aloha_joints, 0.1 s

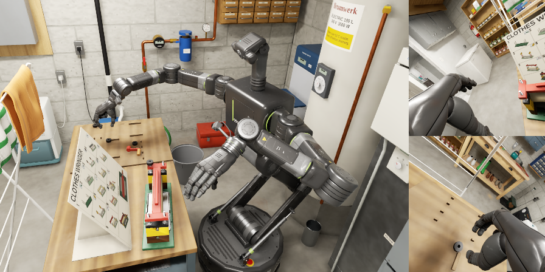R joints 96 66 -90 83 66 -62 43, 590 -457 111, -1 0 -100, 94 -34 -1, 39, tips 15 20 124, 24 74 125, 7 73 125, -10 40 66, -22 39 59. L joints 94 72 -62 125 54 -84 60, 495 332 272, 34 7 -94, -92 -18 -34, 96, tips 15 12 123, 21 -106 124, 4 -106 125, -13 -107 122, -28 -104 102. Torso joints 243. Base. Camera 839 894 881, -44 -72 -54, -86 51 3
[1.635, 1.261, -1.088, 2.190, 0.947, -1.467, 1.039, 1.00, 0.015, 0.012, 0.123, 0.021, -0.106, 0.124, 0.004, -0.106, 0.125, -0.013, -0.107, 0.122, -0.028, -0.104, 0.102, 1.668, 1.151, -1.564, 1.457, 1.157, -1.085, 0.752, 0.40, 0.015, 0.020, 0.124, 0.024, 0.074, 0.125, 0.007, 0.073, 0.125, -0.010, 0.040, 0.066, -0.022, 0.039, 0.059, 0.243, 0.000, 0.000, 0.000]

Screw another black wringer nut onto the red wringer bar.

[1.643, 1.260, -1.083, 2.189, 0.953, -1.473, 1.035, 1.00, 0.015, 0.012, 0.123, 0.021, -0.106, 0.124, 0.004, -0.106, 0.125, -0.013, -0.107, 0.122, -0.028, -0.104, 0.102, 1.687, 1.152, -1.620, 1.296, 1.207, -1.009, 0.664, 0.40, 0.015, 0.020, 0.124, 0.024, 0.074, 0.125, 0.007, 0.073, 0.125, -0.010, 0.040, 0.066, -0.021, 0.039, 0.059, 0.241, 0.000, 0.000, 0.000]
